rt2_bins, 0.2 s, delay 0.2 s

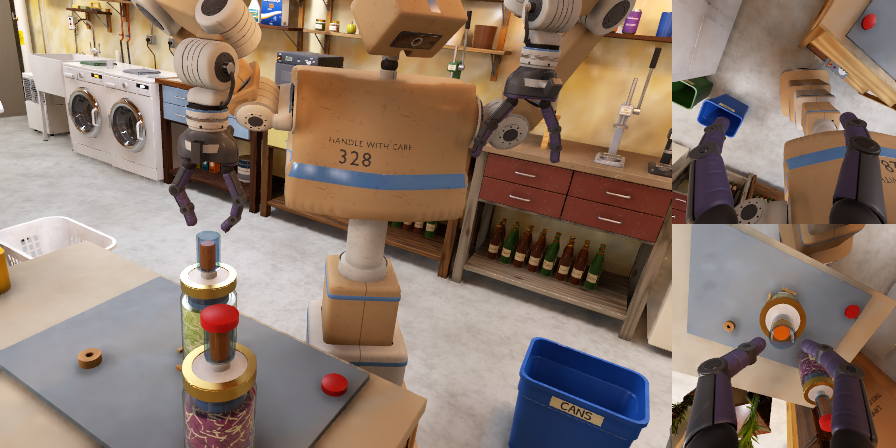R 389 -324 1121, 0 0 -100, 27 96 0, 41, tips 0 -30 146, 0 28 147. L 282 201 1240, 0 0 -100, 0 -100 0, 126, tips 0 75 146, 0 -74 147. Base. Camera 1100 -199 1429, -92 10 -39, 7 99 9

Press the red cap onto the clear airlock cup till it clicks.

0 136 154 125 128 128 128 139 128 128 128 128 128 128 128 128 128 128 128 128 0 128 128 128 128 128 128 128 128 128
